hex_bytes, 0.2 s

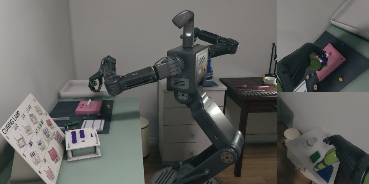R 377 403 2170, -1 100 2, -34 -2 94, 96, tips 15 -12 123, 21 106 124, 4 106 125, -13 107 122, -28 104 102. L -288 531 1683, -1 100 0, 98 1 -18, 14, tips 15 -34 124, 24 -64 126, 6 -61 125, -10 -43 56, -22 -42 51. Base. Camera 661, -1 31 95, 100 2 0

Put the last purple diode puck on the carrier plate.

7FA7FF8018008008000008008008008008008008008008008008008008008008005308997FD811803765FFF800800800800800800800800800800800800800800800800800800
